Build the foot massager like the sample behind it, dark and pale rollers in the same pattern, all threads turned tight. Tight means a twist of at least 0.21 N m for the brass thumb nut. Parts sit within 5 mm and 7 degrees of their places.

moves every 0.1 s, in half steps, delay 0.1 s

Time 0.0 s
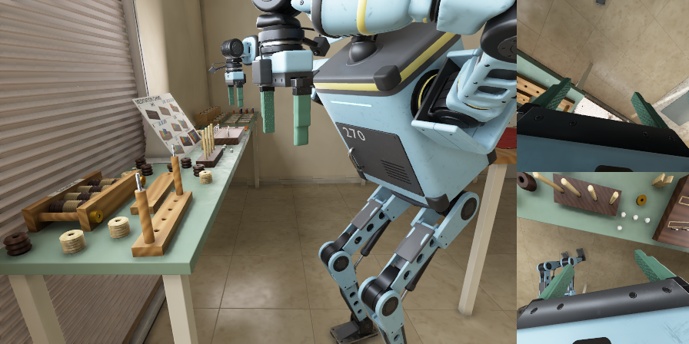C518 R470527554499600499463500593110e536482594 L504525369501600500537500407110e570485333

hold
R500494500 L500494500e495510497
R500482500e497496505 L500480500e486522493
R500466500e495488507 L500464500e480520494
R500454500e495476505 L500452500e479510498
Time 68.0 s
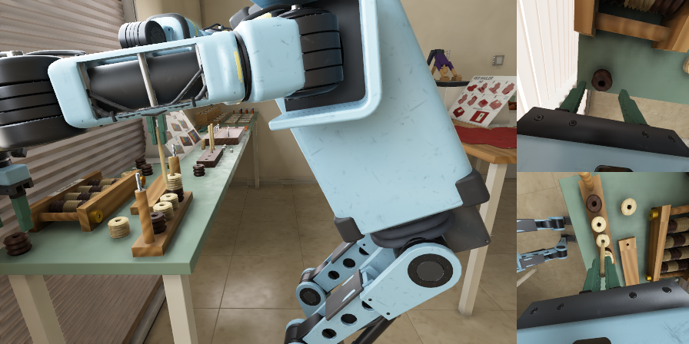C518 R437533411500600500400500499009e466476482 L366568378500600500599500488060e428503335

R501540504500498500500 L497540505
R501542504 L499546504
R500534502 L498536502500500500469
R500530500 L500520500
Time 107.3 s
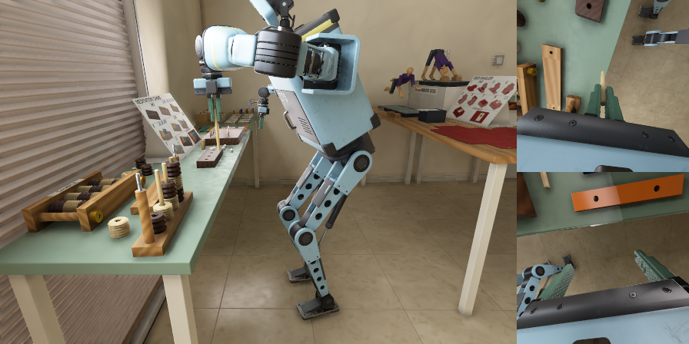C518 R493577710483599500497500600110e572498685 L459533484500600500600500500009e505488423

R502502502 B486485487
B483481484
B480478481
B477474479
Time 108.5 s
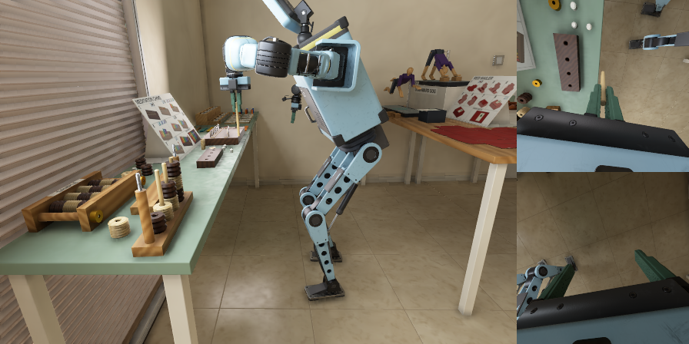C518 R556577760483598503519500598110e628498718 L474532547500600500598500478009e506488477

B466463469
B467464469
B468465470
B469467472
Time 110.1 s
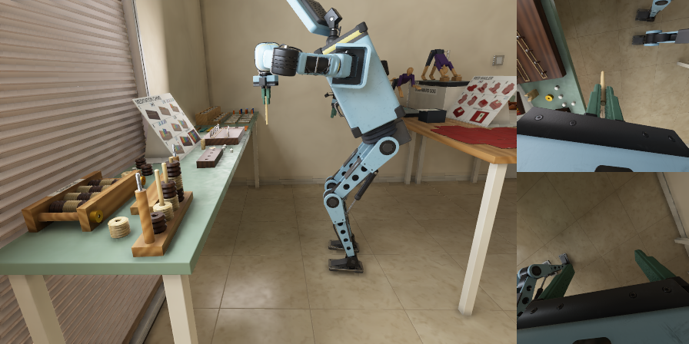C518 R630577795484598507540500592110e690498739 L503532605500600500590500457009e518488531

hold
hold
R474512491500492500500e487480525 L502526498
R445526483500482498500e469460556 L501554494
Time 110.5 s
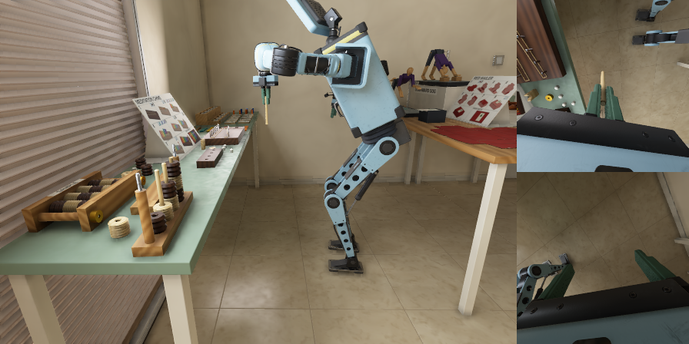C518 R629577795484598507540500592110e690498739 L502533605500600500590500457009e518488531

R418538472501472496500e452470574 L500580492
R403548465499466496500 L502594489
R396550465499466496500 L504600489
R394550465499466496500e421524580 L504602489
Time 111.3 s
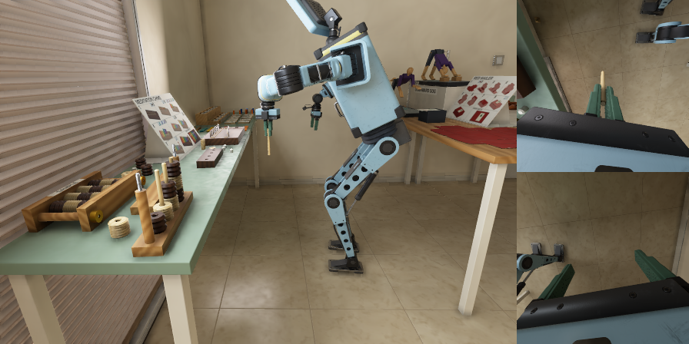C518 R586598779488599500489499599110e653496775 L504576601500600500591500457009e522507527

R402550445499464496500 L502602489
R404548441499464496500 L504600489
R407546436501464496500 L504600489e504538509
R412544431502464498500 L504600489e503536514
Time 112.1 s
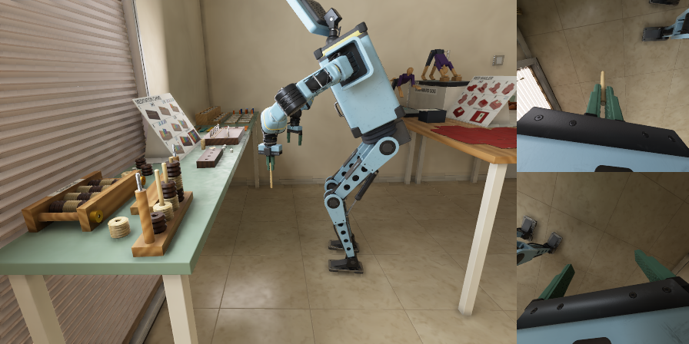C518 R550618750495600497441499581110e603508781 L506615596500600500590500457009e524522531

R431538408502466498500 L502522498
R435536407503466497500e399538446 L500506500
R435536405503466497500e400536435
R435536407502468498500e407538428
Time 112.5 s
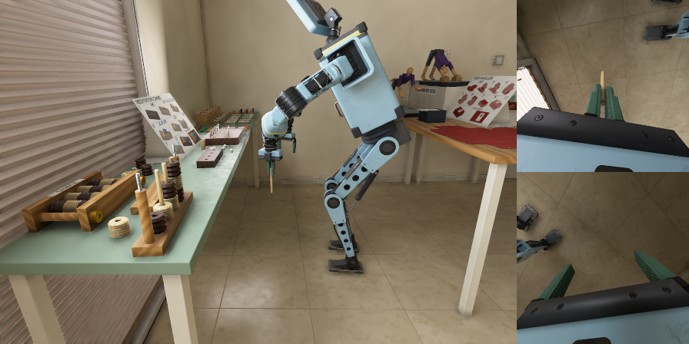C518 R535626730498600498423499563110e581518771 L506620596500600500590500457009e525525532

R438536409502468498500
R444532418502470500500
R456522436502478500500
R470516457502486500500
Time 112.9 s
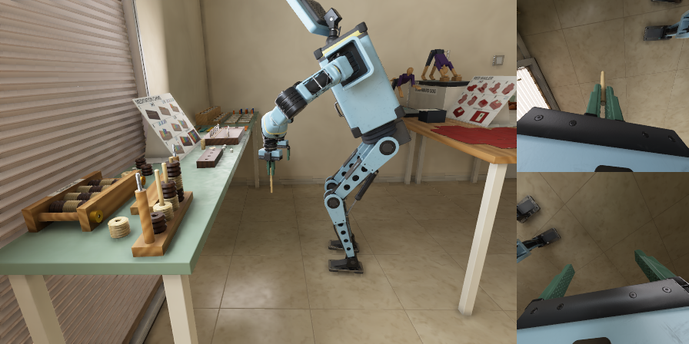C518 R523633711500600499410500544110e563526755 L506620596500600500590500457009e525525532

R483508479500492500500
hold
R500500500
hold
hold
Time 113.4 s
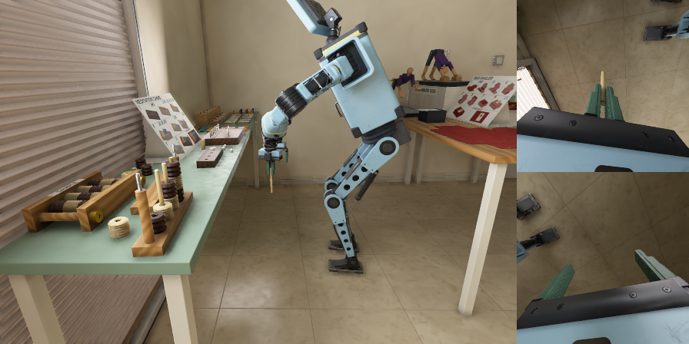C518 R520635707500600500408500539110e559529749 L506620596500600500590500457009e525525532

R502504500 L502504500
R502512500e505518503 L502512500e503516497
R502520500500500498500e509532506 L502520500e505530495
R504526501e512542510 L502524500e507538494
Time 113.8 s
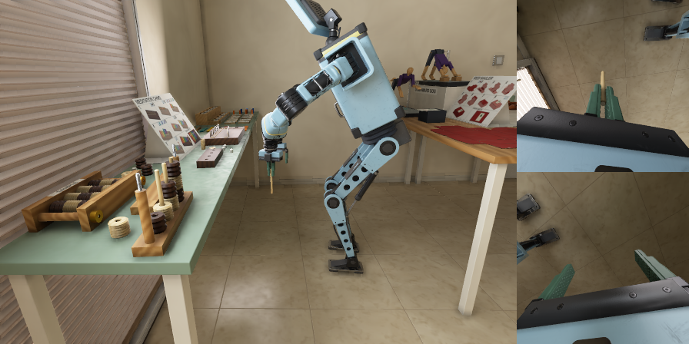C518 R520638707501600500408501539110e560532750 L506623596500600500590500457009e525528532

R500528500e512544510 L500528500500500500500e505540495
R502536500e510550508 L502536500e505546495
R502542500e509554506 L500542500e505550495
R500546500e509558504 L500546500e504552499
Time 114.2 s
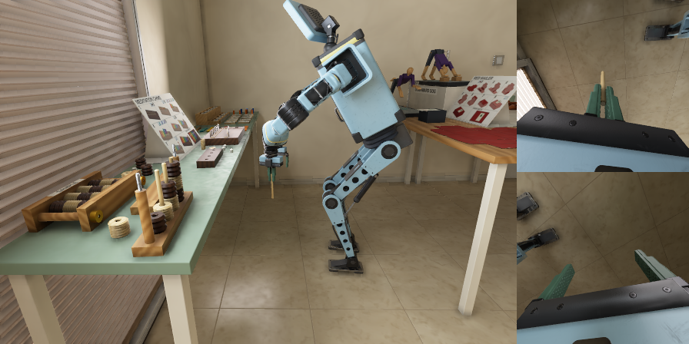C518 R521644707501600500408501539110e562540751 L507629596500600500590500457009e526535531

R500550500e508560500 L500550500e504554499
R500546500e507554503 L500544500e504552499
R500542500e507550503 L500540500e503548497
R500538500e505548503 L498538500e502544498
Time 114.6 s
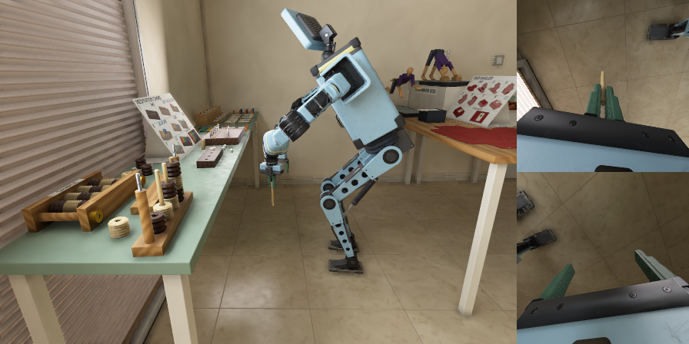C518 R521654707501600499408501540110e564553751 L507639596500600500590500457009e527547531

R500540500e505548503 L498540500e500544500
R500540500e502548502 L500540500e500546500
R500542500e502548502 L500542500e502546500
R500540500e502546502 L500540500e502544498
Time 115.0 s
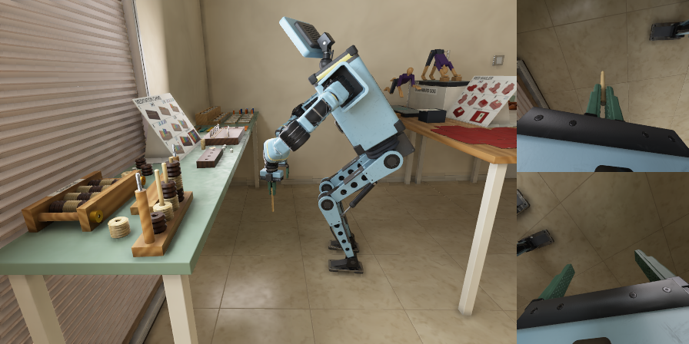C518 R521663707501600500408501540110e565563752 L507648596500600500590500457009e527557530

R500538500e503546503 L500538500e500544498
R500540500e503548503 L500540500e500546498
R500542500e503550503 L500542500e500546498
R500542500e502550502 L500544500e500548498
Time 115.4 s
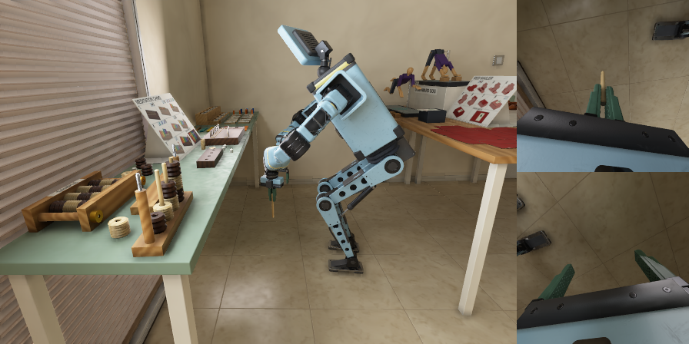C518 R521672707501600500408501540110e565573753 L506657596500600500590500457009e528567530

R500542500e503548503 L500542500e500546498
R500540500e501548504 L500540500e500546498
R500540500500500498500e501548504 L500538500e497546497
R500544500e501552504 L500544498e498548498
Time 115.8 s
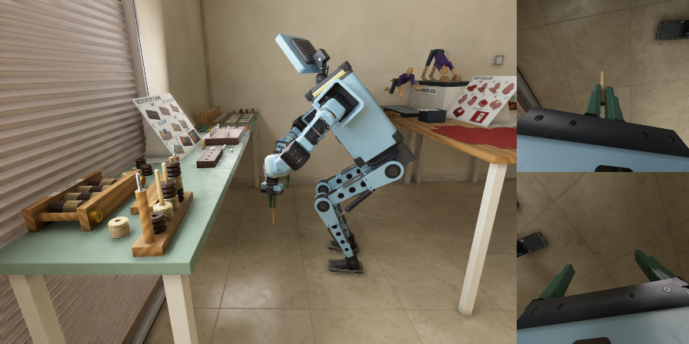C518 R521683707501600499408501539110e566587754 L507667596500600500590500457009e527579529

R500544500e501552506 L498544498e498548498
R500540500e502550508 L500540500500500498500e497548497
R500542500e501552506 L500542502e498550498
R500542500e501552506 L500542500e497550497
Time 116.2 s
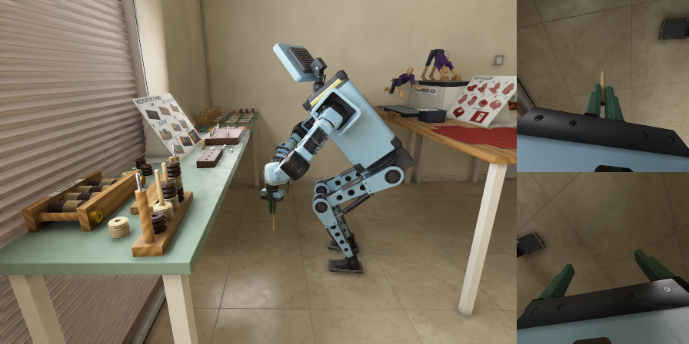C518 R520691707501600499408501539110e566595755 L506676596501600500590499457009e527587529

R500544500e499552506 L500544500e497550497
R498540500e499550506 L500542500e497548497
R500538500e499550506 L500538500e497546497
R500540498e501550506 L500538500e497546497
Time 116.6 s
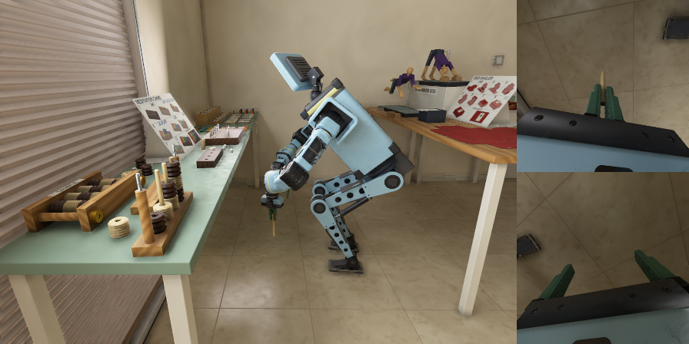C518 R520701707501600499408501540110e566609757 L506686596501600499590499457009e526601528

R500540500e499550506 L500540500e497546497
R500540500e500550508 L500540500e497548497
R500540500e500550508 L498540500e497548495
R498542500e501552506 L498542500e497550497
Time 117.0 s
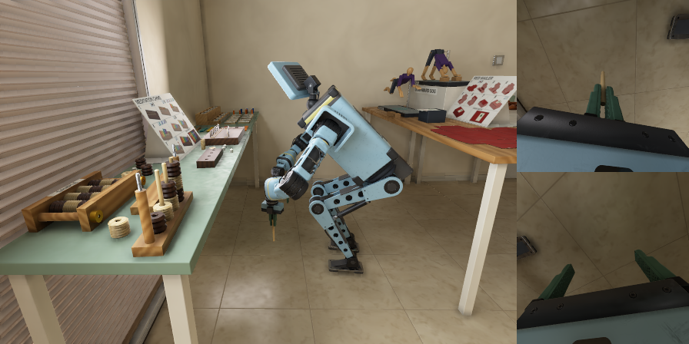C518 R520710707501600499408501539110e566620758 L506695596501600500591499457009e526611527

R498538500e501550506 L498538500500500502500e497546497
R500538500e503550505 L500538500e499546496
R500538500500500502500e503550503 L500538500e499546496
R500540500e503548503 L500540500e498544498
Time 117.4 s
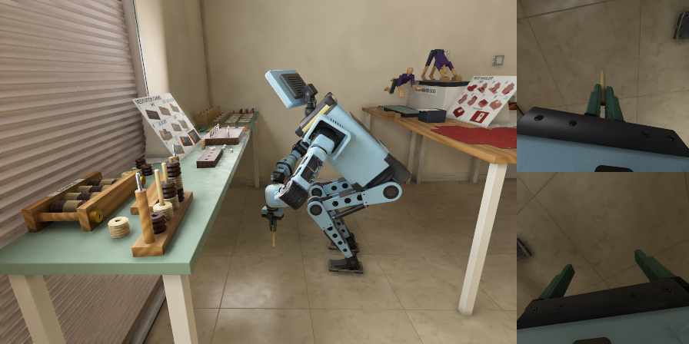C518 R520718707501600499408501539110e567631759 L506703596500600500591500457009e525621526

R498536500e502546502 L498538500e498542498
R498536500e502544502 L498536500e500542498
R500536500e504544501 L500536500e502542498
R500534500e506542499 L500532500e502538498
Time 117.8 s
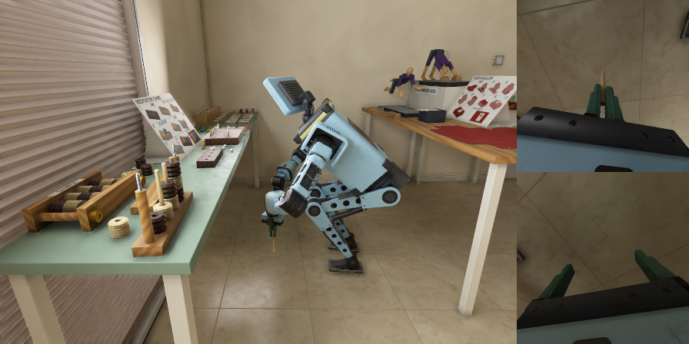C518 R520725707500600500408500540110e567639760 L506710596500600500591499458009e525628526

R500528500e506536499 L500528500e502532500
R500522500e505528497 L500522500e504526499
R502516500e507520494 L500516500500500502500e506518501
R500510498e507514494 L500510500e506512501
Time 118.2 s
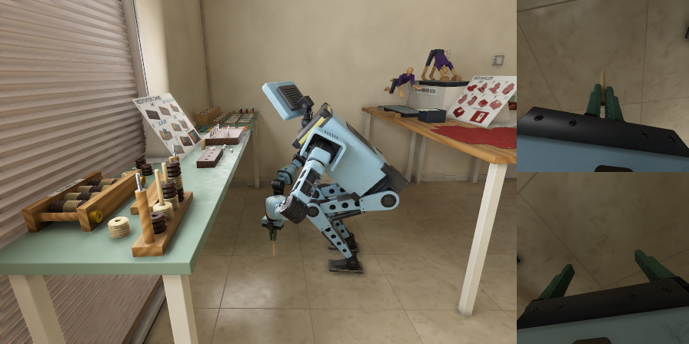C518 R520731707500600500408501540110e568646760 L506716596500600500591500458009e526635526

Re505508495 Le504506501
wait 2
L500502500
hold
R494492493493502506500
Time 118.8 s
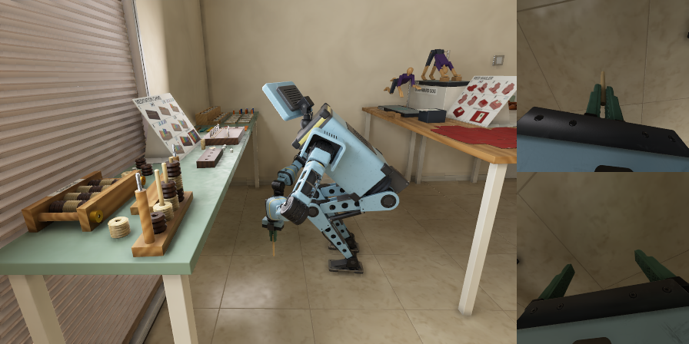C518 R520732707500600500408500540110e570648759 L506717596500600500591500458009e527637526

R483476477477504515500
R474462463462506522500
R468454456454506524500
R468450454452506526500
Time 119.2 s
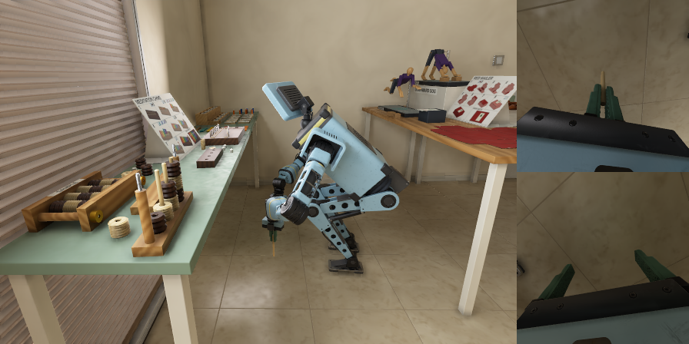C518 R516726701488597480410498543110e575646764 L506717596500600500591500458009e527637526

R468448454452506526500
R468448454452508526500
R466446454451508529500
R468444456453506528500
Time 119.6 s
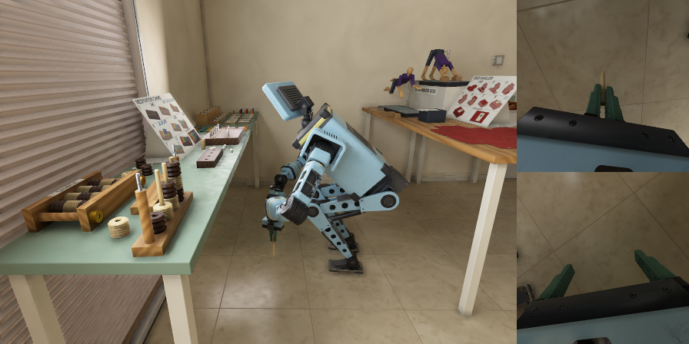C518 R509715692471583452412497548110e581644767 L506717596500600500591500458009e527637526

R469446460454506526500
R471448461456506524500
R475454469463506520500e503506495
R478460474469506519500e523526481
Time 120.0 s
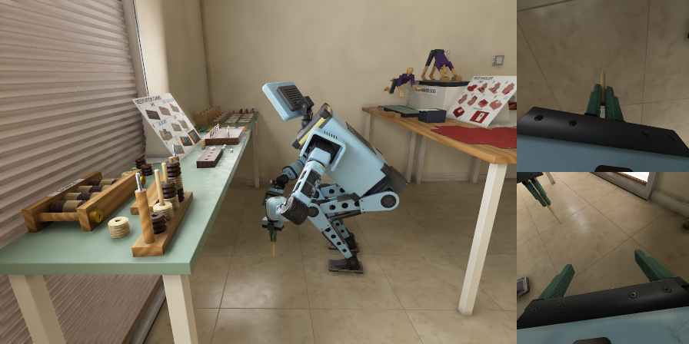C518 R502702683453552428415497553110e583644768 L506717596500600500591500458009e527637526

R482462471469504519500
R482460471467504517500
R482462475469504517500
R488474484480504512500
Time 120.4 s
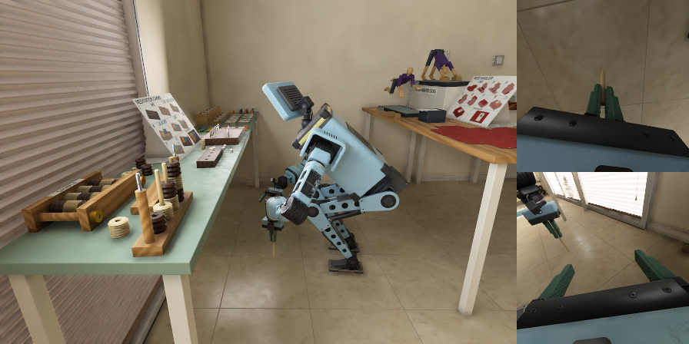C518 R498695678446531422417499556110e590652760 L506717596500600500591500458009e527637526

hold
hold
hold
hold
B501500498
